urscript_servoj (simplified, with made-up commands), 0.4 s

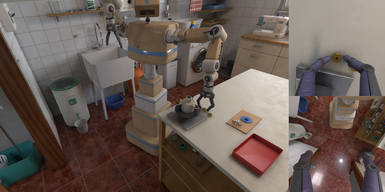R joints 147 0 -109 82 -84 58 75, 337 -83 384, 0 0 -100, 0 100 0, 126, tips 0 -74 146, 0 74 147. L joints -28 107 -17 94 -42 12 9, 234 608 21, 0 0 -100, 5 100 0, 32, tips 0 25 146, 0 -23 146. Torso joints 515. Base. Camera 1150 822 702, -66 -52 -55, -60 80 -5
right: servoj([2.5667, -0.0038, -1.8939, 1.4229, -1.4674, 1.0108, 1.3094])
right: rq_move(0)
right: set_thumb([0.000, -0.074, 0.146])
right: set_index([0.000, 0.074, 0.147])
left: servoj([-0.4856, 1.8759, -0.2991, 1.6437, -0.7330, 0.2121, 0.1522])
left: rq_move(190)
left: set_thumb([0.000, 0.025, 0.146])
left: set_index([0.000, -0.023, 0.146])
set_torso([0.515])
set_base([0.000, 0.000, 0.0000])

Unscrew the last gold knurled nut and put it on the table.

right: servoj([2.5621, 0.0014, -1.8888, 1.4303, -1.4655, 1.0038, 1.3163])
left: servoj([-0.2555, 2.1132, -0.5082, 1.7696, -0.6808, 0.3705, -0.2592])
left: rq_move(172)
left: set_thumb([0.000, 0.028, 0.146])
left: set_index([0.000, -0.029, 0.146])
set_torso([0.517])
set_base([0.000, 0.000, -0.0002])
